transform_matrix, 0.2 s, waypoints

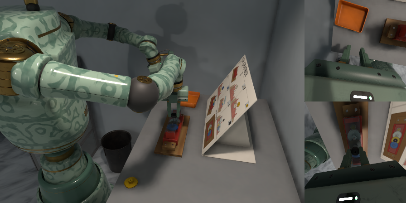R 505 -19 107, -1 -1 -100, 96 -27 0, 23. L 509 240 131, 33 0 -94, -41 -90 -14, 28. Base. Camera 349 -767 623, 8 86 -51, 99 -12 -6
right matrix: 0.266 0.964 -0.006 0.505 0.964 -0.266 -0.006 -0.019 -0.007 -0.004 -1.000 0.107; gripper: 0.023
left matrix: 0.850 -0.406 0.335 0.509 -0.430 -0.903 -0.003 0.240 0.304 -0.141 -0.942 0.131; gripper: 0.028
base: 0.000 0.000 0.000

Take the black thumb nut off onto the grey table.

right matrix: 0.270 0.963 -0.006 0.504 0.963 -0.270 -0.006 -0.019 -0.008 -0.004 -1.000 0.110; gripper: 0.000
left matrix: 0.850 -0.406 0.335 0.510 -0.430 -0.903 -0.003 0.240 0.304 -0.141 -0.942 0.130
